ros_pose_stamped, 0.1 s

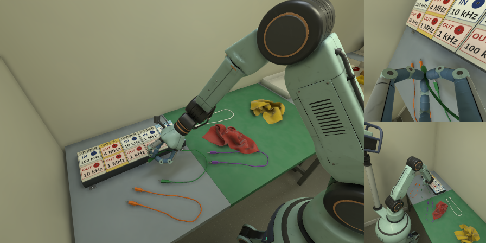R 513 89 111, 38 58 -72, -28 -67 -69, 7, tips 0 -12 132, 11 5 132, -10 5 132. Base. Camera 182 381 671, 43 -62 -66, -82 -58 1
pose: {position: {x: 0.5126, y: 0.0890, z: 0.1108}, orientation: {x: -0.904, y: 0.206, z: -0.131, w: 0.351}}
gripper: {position: 0.0069}
thumb: {thumb_x: 0.0000, thumb_y: -0.0116, thumb_z: 0.1318}
index: {index_x: 0.0106, index_y: 0.0050, index_z: 0.1320}
middle: {middle_x: -0.0099, middle_y: 0.0046, middle_z: 0.1318}
base: {forward: 0.0000, left: 0.0000, turn_left: 0.000}

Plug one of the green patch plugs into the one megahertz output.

pose: {position: {x: 0.5271, y: 0.1112, z: 0.1206}, orientation: {x: -0.929, y: 0.078, z: -0.102, w: 0.347}}
gripper: {position: 0.0000}
thumb: {thumb_x: 0.0000, thumb_y: -0.0054, thumb_z: 0.1276}
index: {index_x: -0.0024, index_y: -0.0011, index_z: 0.1219}
middle: {middle_x: 0.0028, middle_y: -0.0012, middle_z: 0.1219}
